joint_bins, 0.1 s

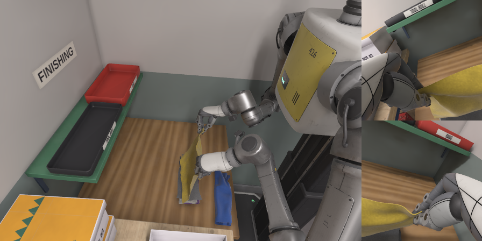R joints -12 16 -56 131 -42 -88 75, 369 -104 234, 20 13 -97, 90 -42 13, 0, tips 18 46 135, 25 57 136, 6 50 133, -11 51 131. L joints 10 39 -79 134 -31 -92 98, 371 112 226, 21 -15 -97, -96 -23 -17, 0, tips 17 -43 136, 18 -57 136, 7 -48 68, -11 -46 60. Torso joints 937. Base. Camera 437 574 885, 3 -75 -66, -100 -8 4

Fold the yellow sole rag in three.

126 128 127 127 126 130 130 0 128 128 128 128 128 128 128 128 128 128 128 128 126 128 127 127 125 130 129 0 128 128 128 128 128 128 128 128 128 128 128 128 128 128 128 128
